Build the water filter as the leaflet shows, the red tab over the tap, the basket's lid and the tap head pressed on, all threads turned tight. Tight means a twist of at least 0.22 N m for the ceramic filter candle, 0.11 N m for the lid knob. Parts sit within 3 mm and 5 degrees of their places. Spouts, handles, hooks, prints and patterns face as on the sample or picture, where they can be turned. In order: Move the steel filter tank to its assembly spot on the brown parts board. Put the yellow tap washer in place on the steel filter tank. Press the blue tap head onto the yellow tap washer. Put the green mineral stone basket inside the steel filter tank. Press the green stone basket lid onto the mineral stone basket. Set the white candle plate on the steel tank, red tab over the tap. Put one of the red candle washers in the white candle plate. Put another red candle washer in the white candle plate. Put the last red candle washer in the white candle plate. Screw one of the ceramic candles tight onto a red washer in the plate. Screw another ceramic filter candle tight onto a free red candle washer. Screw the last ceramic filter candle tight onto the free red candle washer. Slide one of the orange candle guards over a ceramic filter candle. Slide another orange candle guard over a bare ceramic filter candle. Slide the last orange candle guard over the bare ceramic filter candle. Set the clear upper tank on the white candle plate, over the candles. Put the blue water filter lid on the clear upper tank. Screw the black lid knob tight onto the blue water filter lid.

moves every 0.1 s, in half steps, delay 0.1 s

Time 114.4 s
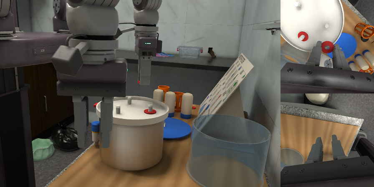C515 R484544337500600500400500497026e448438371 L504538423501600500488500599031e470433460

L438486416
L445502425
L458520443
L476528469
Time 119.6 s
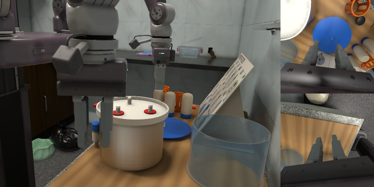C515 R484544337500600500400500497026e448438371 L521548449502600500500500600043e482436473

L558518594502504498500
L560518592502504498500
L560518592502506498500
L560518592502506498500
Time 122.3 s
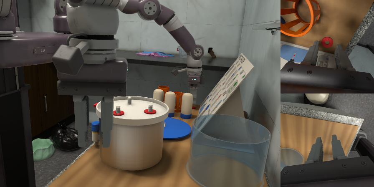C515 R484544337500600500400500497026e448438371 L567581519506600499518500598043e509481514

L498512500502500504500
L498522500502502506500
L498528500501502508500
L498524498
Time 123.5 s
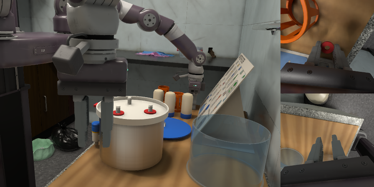C515 R484544337500600500400500497026e448438371 L567588519500600500519500598033e509492513

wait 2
L498486500
L498468500
L494440496
L489418489
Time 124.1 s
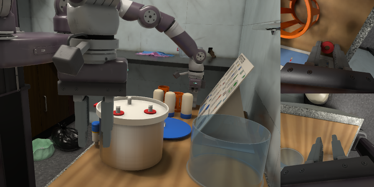C515 R484544337500600500400500497026e448438371 L567584519501600500519500598033e509489513

L476406471
L463406456
L452418441
L445434427
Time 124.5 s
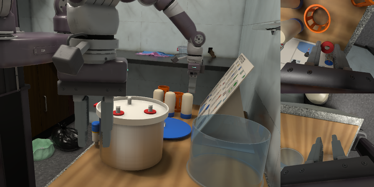C515 R484544337500600500400500497026e448438371 L563567514501600500519499598033e507467510

L439450420
L434462416
L432468412
L432470412
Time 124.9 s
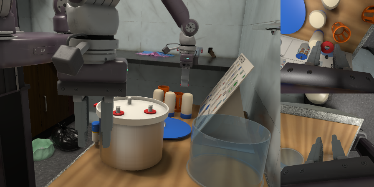C515 R484544337500600500400500497026e448438371 L549555495501600500519499598033e501450500

L432472412
L432474412
L432474412
L434472412
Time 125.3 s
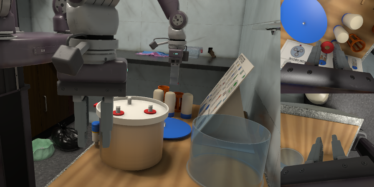C515 R484544337500600500400500497026e448438371 L535550476501600500519499598033e492440489

L432472414
L432472414
L434472414
L434472412
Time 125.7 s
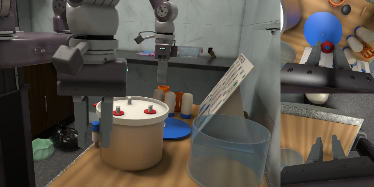C515 R484544337500600500400500497026e448438371 L521544457501600500519499598033e483433479

L432474412
L434474412
L434476414
L434480414
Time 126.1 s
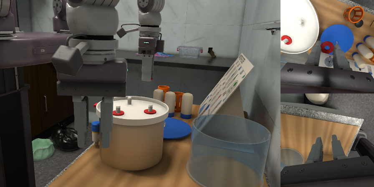C515 R484544337500600500400500497026e448438371 L509539440501600500519500598033e473430470

L439492420
L448508433
L469520462
L489526489
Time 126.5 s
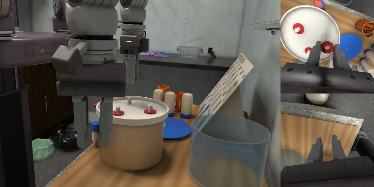C515 R484544337500600500400500497026e448438371 L496538422501600500519500598033e466430461

L498518500
hold
hold
hold
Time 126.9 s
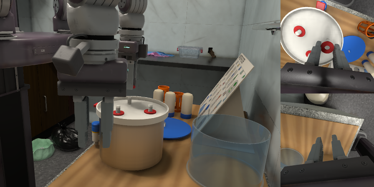C515 R484544337500600500400500497026e448438371 L495541422500600500519500598033e466433459

hold
hold
L500498504
hold
hold
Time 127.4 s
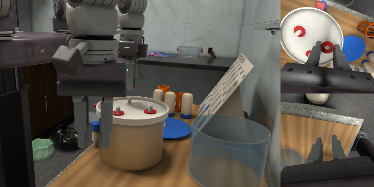C515 R484544337500600500400500497026e448438371 L496541422500600500519500598033e466433459

hold
L498508504
L500520504
L500526504
L500528502
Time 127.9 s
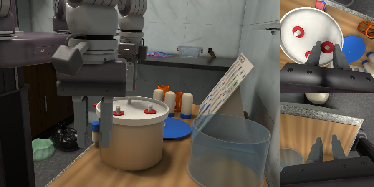C515 R484544337500600500400500497026e448438371 L495543422500600500519500598033e467434458

L498524502
L498520502
L498518502
L498520504
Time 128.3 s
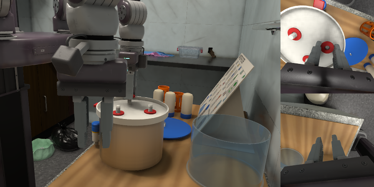C515 R484544337500600500400500497026e448438371 L496549422500600500519500598033e469438456

L498522504
L500520502
L500510502
hold
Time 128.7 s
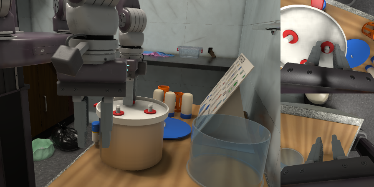C515 R484544337500600500400500497026e448438371 L496553422500600500519500598033e470441455

hold
L498498502500500500510
hold
hold
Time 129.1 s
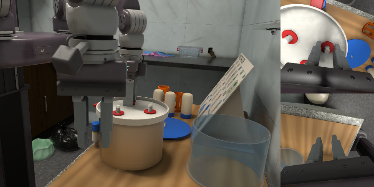C515 R484544337500600500400500497026e448438371 L496554422500600500519500598043e470441455

hold
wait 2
L498486502
L498472504500500500503
L505458516500498500500
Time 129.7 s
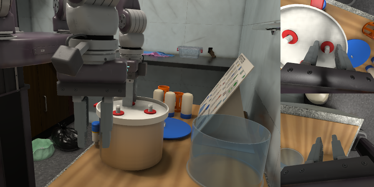C515 R484544337500600500400500497026e448438371 L496554422500600500519500598043e470440455

L516452531
L532464558500498500500
L545482581500498500503
L550496593502498500500
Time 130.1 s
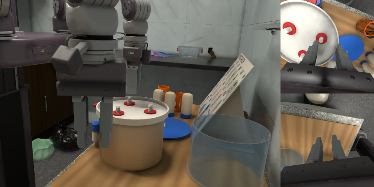C515 R484544337501600500400500497026e448438371 L500545428500600499518501598046e470434461

L552502595502498500500
L552504595
L552506595502498500504
L552508595502498498500
